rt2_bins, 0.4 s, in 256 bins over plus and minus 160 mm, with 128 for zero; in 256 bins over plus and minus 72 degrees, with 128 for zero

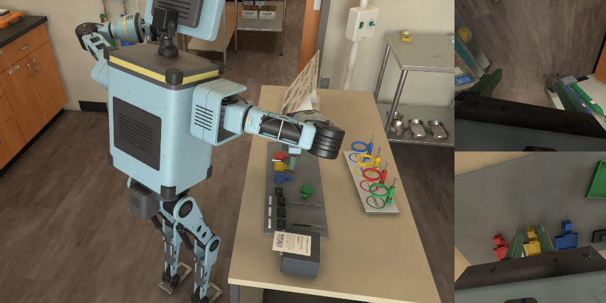R 306 -377 27, -1 -1 -100, -85 -53 2, 29. L 336 401 245, 8 22 -97, -6 97 21, 110. Base. Camera -784 -903 992, 62 50 -60, 62 -79 -1

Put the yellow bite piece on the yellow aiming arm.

0 128 128 128 128 128 127 255 128 128 128 128 128 128 0 128 128 128
